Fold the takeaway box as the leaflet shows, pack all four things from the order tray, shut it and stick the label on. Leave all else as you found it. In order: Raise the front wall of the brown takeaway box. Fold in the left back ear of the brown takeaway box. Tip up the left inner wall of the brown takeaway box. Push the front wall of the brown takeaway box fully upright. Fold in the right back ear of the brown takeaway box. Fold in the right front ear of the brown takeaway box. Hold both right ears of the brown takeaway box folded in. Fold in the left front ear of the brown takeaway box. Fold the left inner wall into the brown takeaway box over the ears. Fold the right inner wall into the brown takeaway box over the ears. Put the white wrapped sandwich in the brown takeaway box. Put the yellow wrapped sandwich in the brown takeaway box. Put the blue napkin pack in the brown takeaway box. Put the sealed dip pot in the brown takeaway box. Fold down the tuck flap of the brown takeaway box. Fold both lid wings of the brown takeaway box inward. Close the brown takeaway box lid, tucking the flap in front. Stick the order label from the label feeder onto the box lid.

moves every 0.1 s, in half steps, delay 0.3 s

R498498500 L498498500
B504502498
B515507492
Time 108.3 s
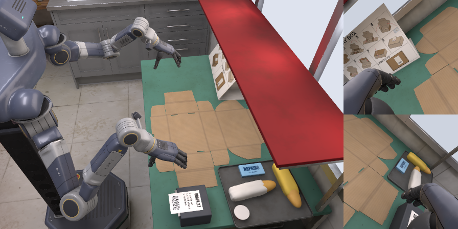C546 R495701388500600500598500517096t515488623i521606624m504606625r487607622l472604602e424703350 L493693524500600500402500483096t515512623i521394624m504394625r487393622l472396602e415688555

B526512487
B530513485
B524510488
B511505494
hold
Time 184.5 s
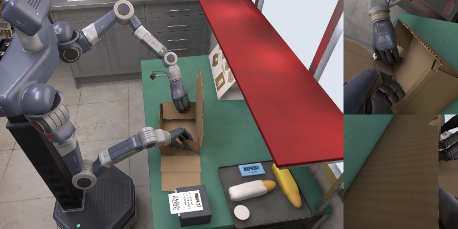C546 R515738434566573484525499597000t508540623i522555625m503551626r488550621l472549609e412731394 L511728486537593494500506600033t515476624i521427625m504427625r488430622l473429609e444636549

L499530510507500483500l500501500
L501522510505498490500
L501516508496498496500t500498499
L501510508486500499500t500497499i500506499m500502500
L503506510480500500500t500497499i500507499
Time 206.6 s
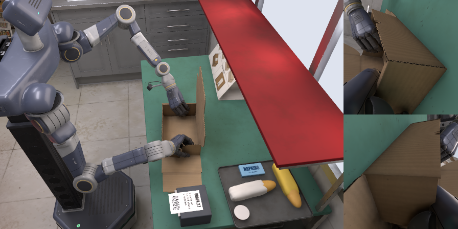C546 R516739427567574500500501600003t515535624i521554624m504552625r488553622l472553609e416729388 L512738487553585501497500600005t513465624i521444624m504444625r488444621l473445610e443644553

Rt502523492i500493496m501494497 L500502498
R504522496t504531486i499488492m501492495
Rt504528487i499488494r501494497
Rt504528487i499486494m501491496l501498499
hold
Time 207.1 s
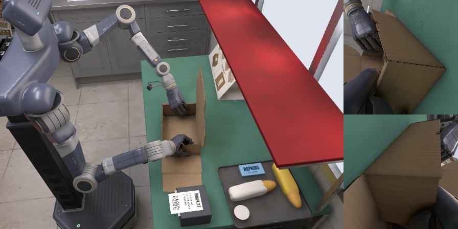C546 R516739427568573500500500600000t515537624i521551625m504551625r487550623l472551609e416729388 L512738487553585501497500600005t512464624i521444624m504444625r488444621l473445610e443644553

hold
hold
R502518496t503521491i502489495m499493496r501496498l500499500 L500504498500500498500t504483494i500506498m501504498r500502499
R502516496t501508498i501497499m500498499r500499499l500499500 L498506498500500494500t505474489i499511496m501507497r500503499l500502499
R502512496t500499500i500501500m500501500r500501500l500501500 L498510498501500492500t505471487i499512495m501508496r500504498
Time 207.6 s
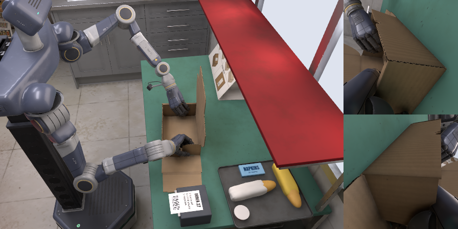C546 R516739427568574500499501600000t515538624i517551624m505550626r487550622l472550609e417729388 L512738487553585501497500600005t512464624i521444624m504444625r488444621l473445610e443644553

R502506496502500496500t500498500i499502500m501502500r500502500l500502500 L498514498501500490500t505470486i499513494m500509496l500503499
R502502498t500497500i499503500m501503500r500503500l501502499 L498514498501500490500
R500496500500500498500t500501500i499500500m501500500r501500500l500501500 L498516498t506470487
R498486500500498498500t500497500i499505500m501505500r500505500l500505500 L498516498498502494500t506469486i500512495m500508497r500503499
R498476500502496498500t500496500i500506500m500507500r500507499l499509500
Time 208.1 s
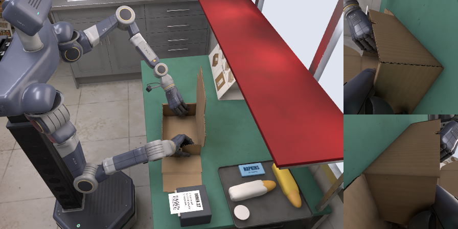C546 R516739427567574500499501600002t515535624i517552624m505552626r487552622l472551609e417729388 L512738487557582502497500600004t512464624i520445624m504445625r488444621l472445609e442646555

R500458496502494498500t500487500i501514501m499515500r500520501l500518500
R502440494502494500500t500496500i502506501m499506500r500507500l501507500 L498514498500500494500
R504426494504498504500t500491500i502511501m499510500r500510499l500511500
R504420494505502510500t500486500i503516500m499513499r500512499l500514500 L498512498
R503434486515510517500t500478500i502521500m500517500r500521500l498523500 L498508502
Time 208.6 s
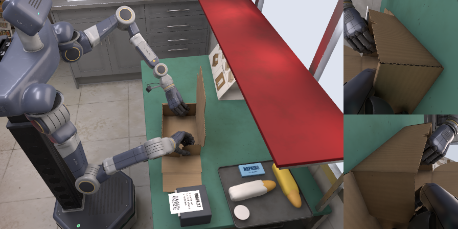C546 R516732426568573502496500600020t515527624i517562625m505564626r487566623l472565609e419728387 L512738487557582502497500600004t512464624i521446624m503445625r487444621l472445609e442646555

R500452474524518524500t500484500i502519500m500518500l500516500 L495504508
R497468464530524528500t500491500r500510499l501508500 L492504521
R493474459534526529500r500504499l502501500 L489502539500498494500
R493478459538528531500i500501500l501502500 L485502557500496494500
R493480461538530531500l500502499 L485504567498496494500t504471487i499515494m501508496
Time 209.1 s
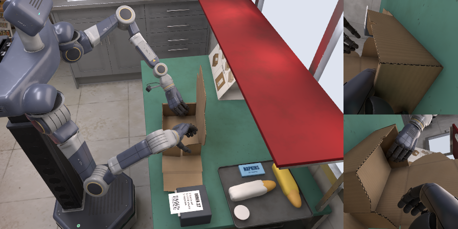C546 R517715422556582508506487599063t515507624i521586625m504584626r487586622l472588609e430722381 L512738488557582502497500600004t513464624i521445624m503445625r487445621l472446609e442646556

R493482461536530531500 L485504569498496494500
R495484463536530531500 L486504569500496496500
R498490480534532527500 L486504569502494496500
R500498502528538524500 L487504567500496496500t502472487i500517493
R502506528524544522500e472522524 L487504563498496496500
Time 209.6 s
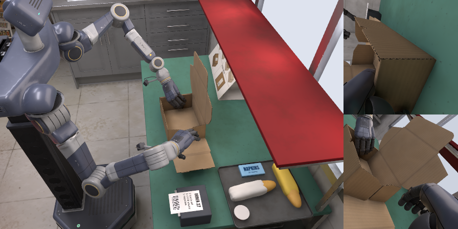C546 R514710411535590526539461583068t515505624i521588625m504588625r487588621l473587610e430721379 L508738503558581504493501600004t515463624i520443625m504445625r487447620l473447609e433647565

R505510544521546518500 L490504555496496496500
R503518534521548516500 L493504538494498496500
R505528516525548516500 L498504524490500495500
R505538488527546514500 L499504512490500495500t501471487r501503499
R505544468529546510500 L499504508494500496500
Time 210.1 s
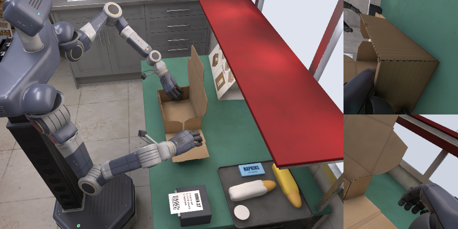C546 R515711416530588536574455549068t515505624i521588625m504588625r487589621l474587610e424726385 L505737518559581504489503599003t515463624i523444625m504445625r487446621l473447609e422649574

R503546458529544510500
R501544458529542510500 L500504504500500498500
R501536468521534508500
R500524480514522503500
R501512490506510500500
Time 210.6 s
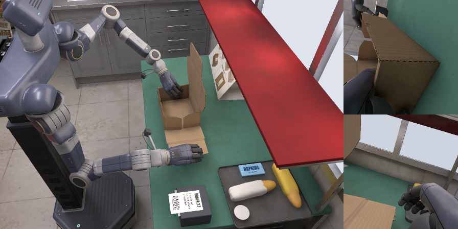C546 R517721410537581545591458501068t515505624i521588625m504588625r487589621l474587610e411732395 L505737519560580500489509599004t515463624i523444625m504445625r488446621l473447609e418654576

R500504496502504500500
Lt500471486
hold
hold
hold
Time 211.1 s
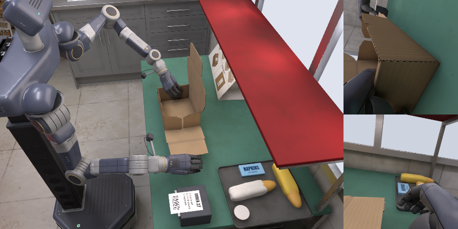C546 R517726407542578547591462483068t515505624i521588625m504588625r487589621l474587610e405733399 L505737519559580500489509599004t515463624i523444625m504445625r488446621l473447609e418654576

R496498500
R494496500
hold
hold
Li497516492
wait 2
R506506498500498500500
R514514495502498500500
R514530495506504496500 Lt499472487
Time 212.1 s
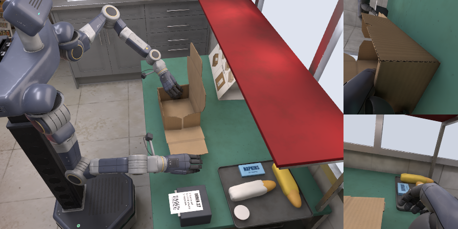C546 R517725406542578547591461484068t515505624i521588625m504588625r487589621l474587610e405733399 L505738519559580499489509599003t514463624i523444624m504445625r488446621l473447609e418654576

R508546499512508497500
R499544512520508498500
R492532523524508500500
R490518525522506502500
R490506521516502501500
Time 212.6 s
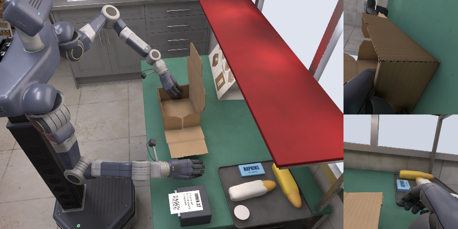C546 R520733406544574551590462478068t515505624i521588625m504588625r487589621l474587610e404733400 L505738519559580500489509599004t514463624i523444624m504445625r488446621l473447609e418654576

R493498515508500501500
R495494512
R493486517496498502500 L500504502506500498500
R490482529490496503500 L502504500514500499500
R491486543481490509500 L502506498520500502500
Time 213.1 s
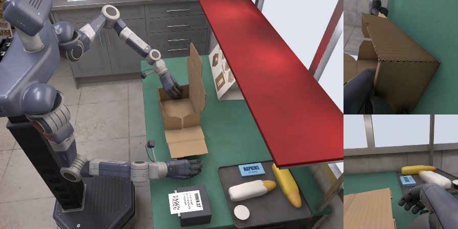C546 R518736412545566560589466470068t515505624i521588625m504588625r487589621l474587610e399734403 L505738519559580499489509599004t514463624i523444624m504445625r488446621l473447609e418654576

R492496554475482514500 L502510496522502502500
R496510556470474520500t501500500 L500516494520502502500
R500518554468468522500 L500522496516502499500
R502518550470464522500 L500524498510502499500t505469486i497512495r500501500
R503516542472464520500 L500528498506502498500
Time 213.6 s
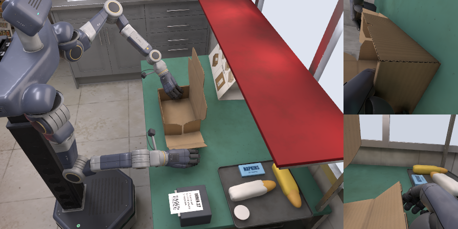C546 R516734422534578553594470485068t514505624i521588625m504588625r487589621l474587610e401734402 L505738519557581511489494599004t513464624i523445624m504446625r488447621l473447609e424646572

R503512532481472511500t501501500 L500528498504502498500
R502506520492482499500
R499498514501488484500
R497494512508488471500
R495492512515488463500
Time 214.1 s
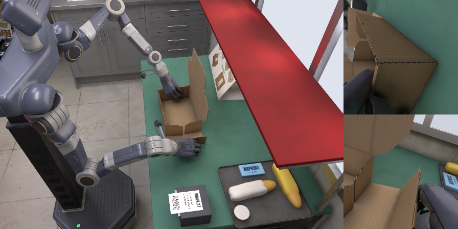C546 R515737431508591541597483517068t515505624i520588625m504588625r487589621l474587610e417730395 L505738519556581517488487598003t513464624i520445624m504446624r488447621l473447609e429640567

R495490514517492461500i503500500
R496490520523502464500
R496488526528512470500i503499500
R495482532526526480500i503499501
R497474536519536489500t500498500i503501501m500502500r500502500l499505498
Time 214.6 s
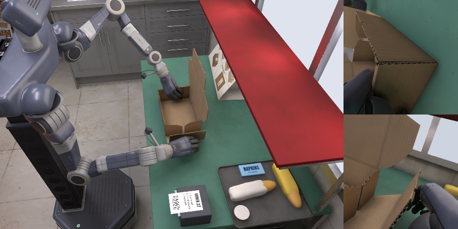C546 R515734433531580551587454520068t515506624i520588625m504588625r487589621l474587610e407733399 L505738519557581517488487598003t513464624i520445624m504446624r488447621l473447609e429640566

R497468536507532492500
R497468534495522492500i501503500
R497468532489518493500t500498500i501504500m500501500r500501500l499505498
R497466536485512487500i500504499
R497462542484502479500i500503499
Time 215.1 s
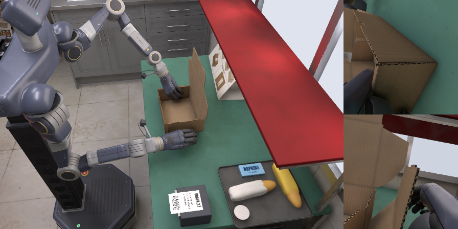C546 R514728442554567551580441492070t515504624i522588626m504590625r487590621l473588610e394734404 L505738519557580517488487598003t513464624i520445624m504446624r488447621l473447609e429640567

R497468536490494479500i499500499
R500480524499492484500i499499500
R501490512505494490500i499499500
Rt503503501
R504500500t504503501
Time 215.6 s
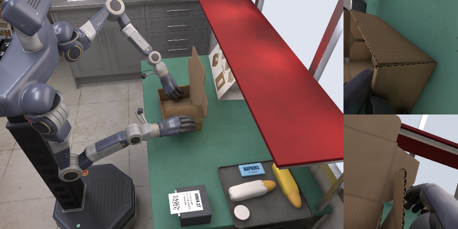C546 R513719451566562542569428497075t512501624i522591625m504590625r487591621l473589609e394734404 L505738519558580517489487599003t513464624i520445624m504446624r488447621l473447609e428641567

Rt505504501
Ri500498500m500499500r500499500l499502499
R502502502500494498500t503503501i500497501
R504502506498484496500t502511501i499493501m500497500r500495500l499501500
R506504506496480494500t502519500i499490500m500495499l499500500
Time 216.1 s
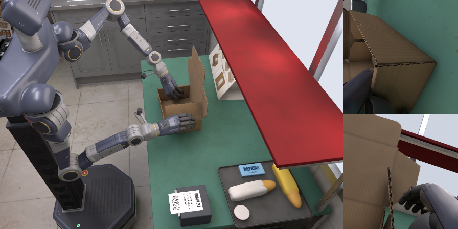C546 R513718451567560544568427496074t513501624i521591625m504590625r487591621l473589609e394734404 L505738519558580517489487599003t513464624i520445624m504446624r488447621l473447609e428641567

R506502506495478492500t503529497i499486499m500493499r500497500
R503500508495476490500t504529495i500485498m500490499
R503500510497476490500t502489500i501506500m500501501
R503500510495470490500t502477501
R501502512489460485500t502471501
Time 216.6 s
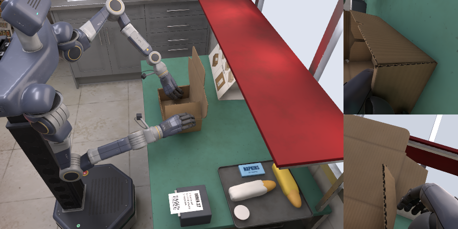C546 R514718453563558552563423510042t513523624i520577625m504584624r487586621l472588610e395734403 L505738519558580517488487598003t513464624i520445624m504446624r488447621l473447609e428640567

R501500512483452481500t503482499i500504500e557494466
R499500514480450478500t503489499
R497504512480450478500t500503500i500497500m500496500r500496500l500496500
R495504512479450480500t499508501
R495506512477450480500t499507501i500498500m500499499
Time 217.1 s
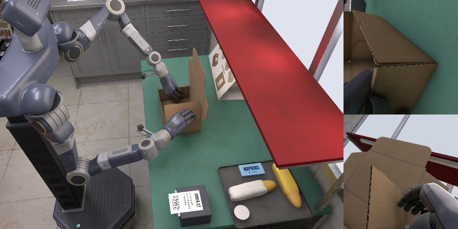C546 R513718457550556566543418538070t516500624i521585625m504586626r487586621l472588609e405733399 L505738519557580518488487598003t513464624i520445624m504446624r488447621l473447609e429640566

R495508510476452480500t500518500i500490499m500495499
R497508510471456482500t501522499i500487499m500494499r500496500l500496500
R499510512467464483500t501524497i500486498m500493499r500494500l500495500
R501510514463474487500t501513499i500493500m500498500
R503512518457486491500i500493500m500495500r500491500l500491500
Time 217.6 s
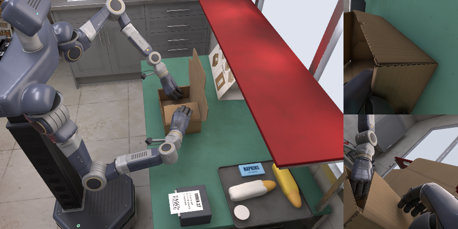C546 R511719459530563571503425566055t515511625i520580625m504581625r487582621l473584609e425727389 L505738518557580518488486598003t513464624i520445624m504446624r488447621l473447609e429639566

R504512520454496492500t499501500i501497501m500497501e539468483
R505514518454500492500t498502499i501500500e535468485
R507516515456502493500t497504499e535468491
R507518511458502493500t498508499i500498500m500496500r500496500l500496500
R508522507461502491500
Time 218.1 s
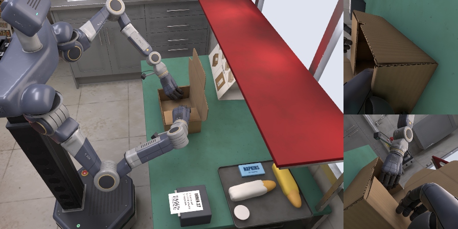C546 R511722461527586544484459590041t517517624i521571625m504573625r487571621l473572610e442715383 L505738518557580518488486598004t512465624i520445624m504447624r488447621l473447609e429640566

R506526502463500489500t500505500i500495500r500496500
R506532500471500486500t501505500i500494500m500497500r500497500l500497500
R504536496479502480500r500497500
R503540492488502477500
R503538490492502477500t500504499i500494499m500497499r500497500l500497500
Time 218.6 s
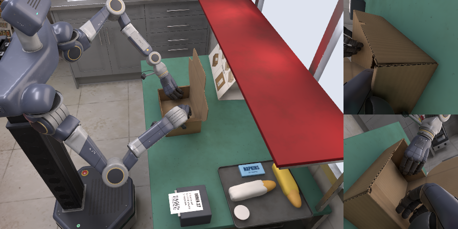C546 R513728460535593513482493598032t515522624i521570625m504569625r487566621l473568610e448709383 L505738518557580519487486598003t512464624i520445624m504447624r488447621l473447609e429639566

R503532492494502479500t500504500i500494499m500497500r500497500l500496500
R502522496497500486500t500505500i500493499m500497500r500497500
R505514492t500504500m500497500
R505510492t500505498i500492498
Rt500505498i500491498m500497499
